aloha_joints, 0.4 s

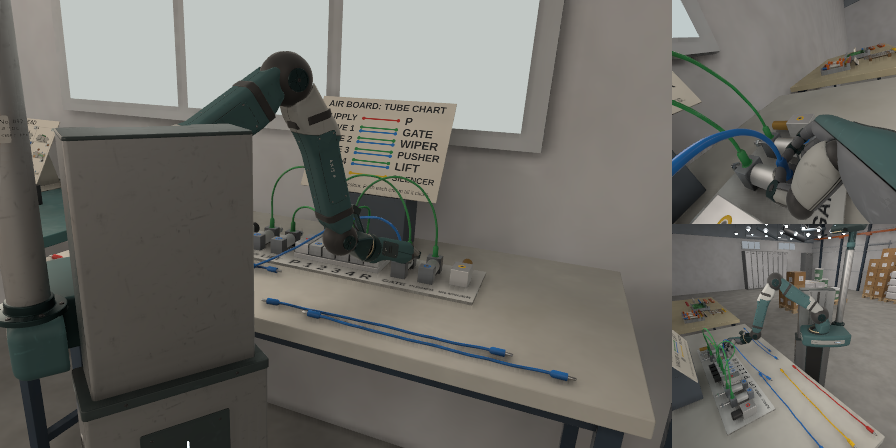R joints 88 47 116 -49 71, 117 -624 60, 59 -63 -51, -73 -68 0, 5, tips 19 33 107, 18 61 109, 6 45 63. Torso joints 648. Base. Camera -801 168 502, 80 -52 -29, -53 -84 4
[1.539, 0.826, 2.028, -0.862, 1.232, 0.05, 0.019, 0.033, 0.107, 0.018, 0.061, 0.109, 0.006, 0.045, 0.063, 0.648, 0.000, 0.000, 0.000]

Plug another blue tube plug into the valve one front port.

[1.561, 0.787, 2.099, -0.893, 1.229, 0.10, 0.018, 0.030, 0.106, 0.018, 0.065, 0.108, 0.006, 0.043, 0.071, 0.648, 0.000, 0.000, 0.000]
